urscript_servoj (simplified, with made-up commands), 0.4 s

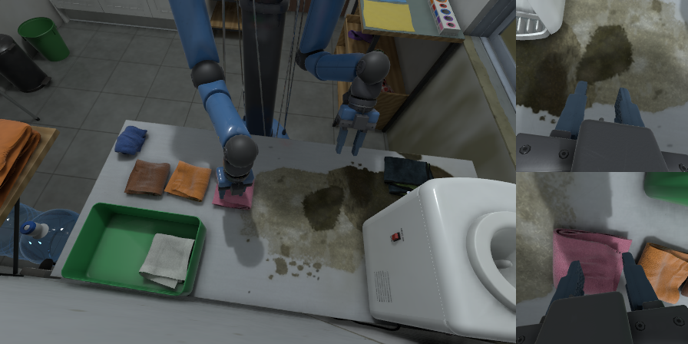R joints -29 26 80 -11 -107 3, 539 -6 858, 7 -17 -98, 38 -91 19, 48. L joints 29 -15 142 15 -98 -23, 390 320 951, 53 0 -85, 0 -100 0, 36. Torso joints 673. Base. Camera 806 102 1540, -45 -5 -89, -15 99 2
right: servoj([-0.5088, 0.4515, 1.3942, -0.1934, -1.8591, 0.0607])
right: rq_move(124)
left: servoj([0.4976, -0.2601, 2.4826, 0.2585, -1.7109, -0.3943])
left: rq_move(156)
set_torso([0.673])
set_base([0.000, 0.000, 0.0000])

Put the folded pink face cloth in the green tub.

right: servoj([-0.6063, 0.4354, 1.3083, -0.1743, -1.8279, 0.4529])
set_base([0.000, 0.000, 0.0001])
